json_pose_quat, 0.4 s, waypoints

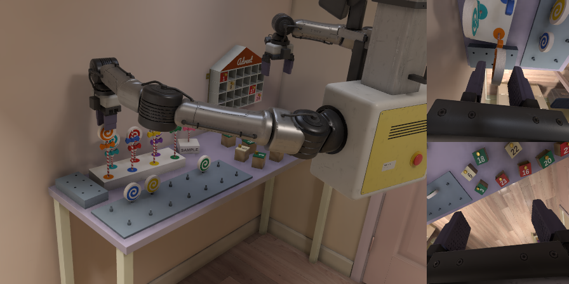R 544 -59 348, 0 0 -100, 0 -100 0, 94. L 536 602 228, 1 -1 -100, -98 -19 -1, 36. Base. Camera -728 986 764, 78 -48 -41, -50 -86 7
{"right": {"position": [0.544, -0.059, 0.348], "rotation": [0.000, -1.000, 0.000, 0.000], "gripper": 0.094}, "left": {"position": [0.536, 0.602, 0.228], "rotation": [0.000, 0.771, -0.637, 0.005], "gripper": 0.036}, "base": [0.000, 0.000, 0.000]}

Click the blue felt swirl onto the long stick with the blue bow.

{"right": {"position": [0.543, -0.059, 0.348]}, "left": {"position": [0.514, 0.598, 0.261], "rotation": [-0.002, 0.771, -0.637, 0.001], "gripper": 0.032}}
